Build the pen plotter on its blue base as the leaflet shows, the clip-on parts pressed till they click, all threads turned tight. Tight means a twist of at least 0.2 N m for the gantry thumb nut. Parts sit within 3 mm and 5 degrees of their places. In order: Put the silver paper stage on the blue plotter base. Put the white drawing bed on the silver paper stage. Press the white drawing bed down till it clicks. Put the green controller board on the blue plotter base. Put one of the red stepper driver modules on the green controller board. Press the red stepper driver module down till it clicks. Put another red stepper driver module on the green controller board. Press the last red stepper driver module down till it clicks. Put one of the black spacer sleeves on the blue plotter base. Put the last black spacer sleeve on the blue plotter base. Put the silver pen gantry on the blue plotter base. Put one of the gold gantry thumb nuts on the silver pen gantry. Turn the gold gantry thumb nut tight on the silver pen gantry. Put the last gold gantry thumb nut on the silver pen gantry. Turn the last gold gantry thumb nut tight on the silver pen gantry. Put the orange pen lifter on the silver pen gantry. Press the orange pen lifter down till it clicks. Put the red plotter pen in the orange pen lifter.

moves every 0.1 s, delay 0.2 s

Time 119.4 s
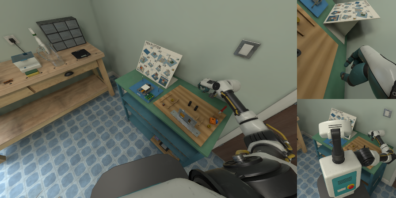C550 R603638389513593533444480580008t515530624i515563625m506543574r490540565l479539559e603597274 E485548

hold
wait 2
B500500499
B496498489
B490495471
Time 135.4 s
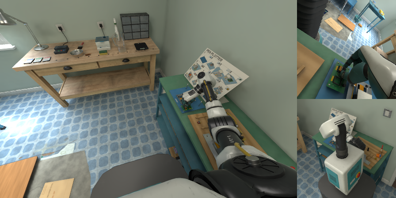C550 R569654362498600497403497475002t515534624i516558626m507545563r490543556l478541551e578605296 E485548

hold
Ri499503500m500500501
Ri500502500m500500502r500499502l501498503
Rm500499507r500498506l500498505
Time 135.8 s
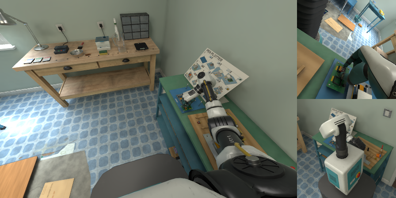C550 R569654362498600497403497475008t515531624i515561626m507545563r490543556l478541551e578605296 E485548

Ri500501500m500499504r500498504l500499504
Rm499499507r500497504l500499506
Rm499500505r500499505
Rm500500505
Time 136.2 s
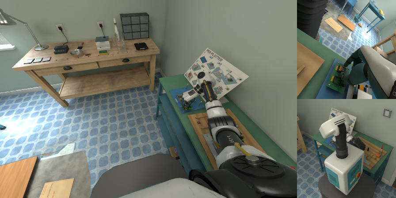C550 R569654362498600497403497475008t515530624i515563626m507544568r490541560l478540555e578605296 E485548

R499495499
R498490498500499500500m500500502r500500502l501500501
R494487496500499499500r500500501
R489489493501499498500
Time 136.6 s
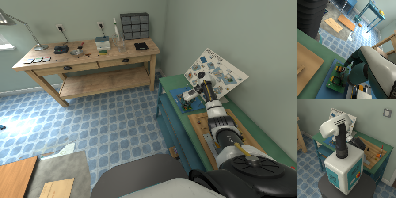C550 R569653362498600497403497475008t515530624i515563626m507544573r490540565l478539559e578605296 E485548

R488494493501499498500
R493500495500499498500
R497504497
R499505499
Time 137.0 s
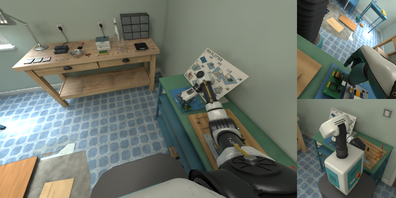C550 R565650360500600498404500474008t515530624i515563626m506543574r490540566l479539560e579607293 E485548

R499506499
R499508498
R499509498t498499501
hold
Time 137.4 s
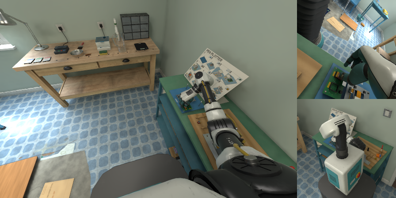C550 R565652361502600498404501473007t516531624i515563626m506543574r490540566l479539560e578607294 E485548

Rt498498501
hold
Rt498497501
hold
Rt498496501
R498504498t497496501
R498497498t497495501
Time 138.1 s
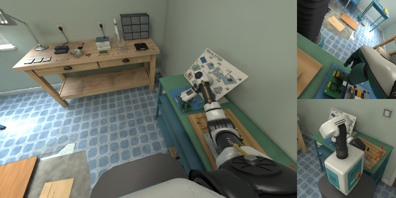C550 R566652361502600498404502473006t516532624i515563626m506543574r490540566l479539560e578608294 E485548

R498488499
R499480499t499498500
R499481498t501501500
R499490498t502502499
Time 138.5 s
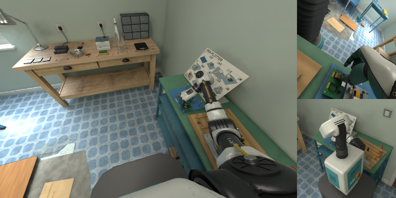C550 R565649360501600497404500473011t513528625i515563626m506543574r490540566l479539560e578607293 E485548

hold
hold
Rt500501500
R498498499502499500500t500499500i500501500
R495497498505499501500
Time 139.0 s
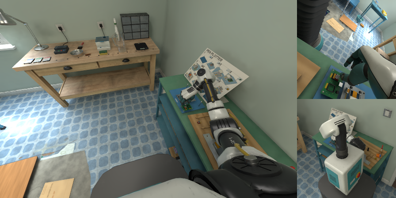C550 R565646360501600497404500473009t515530624i515563626m506543574r490540566l479539560e580606293 E485548

R490496498509498501500t500499500
R484495498513496500500
R475495498515493500500
R466497498515491499500
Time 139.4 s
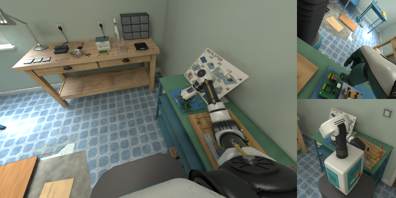C550 R563645360500600504404501472010t515529624i516564626m506544574r490540566l479539560e582607291 E485548

R458498500514489500500
R452499502511488502500
R451499503507487505500
R454498503503487509500
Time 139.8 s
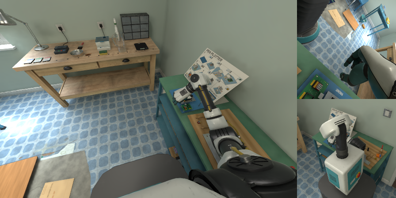C550 R549644361499597526409509461010t515529624i516564626m506544574r490540566l479539560e578613286 E485548

R463498502501488511500
R472499501502490512500
R480499501503493511500
R488499500502496509500
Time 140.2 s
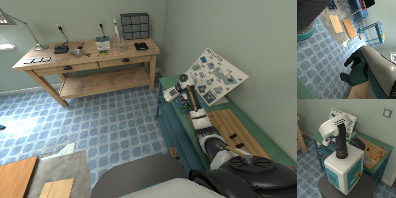C550 R530644363483594530417503445010t515529624i516564626m506544574r490540566l479539560e565618289 E485548

R494498499501498505500
R497498499501499502500
hold
hold
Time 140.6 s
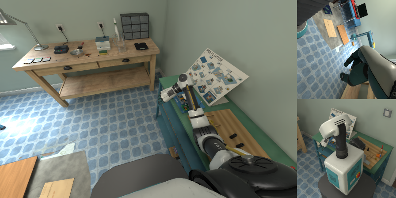C550 R524644364469590531421494439010t515529624i516564626m506544574r490540566l479539560e563618290 E485548

hold
hold
hold
R500499498
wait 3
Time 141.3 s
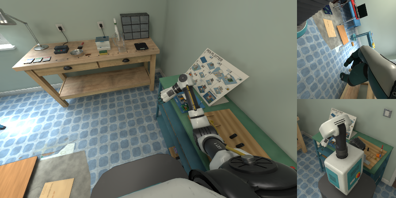C550 R524644364469590531421494438010t515529624i516564626m506544574r490540566l479539560e564618290 E485548

B500500497
B500500487
B500499472
B500499458
B501499447
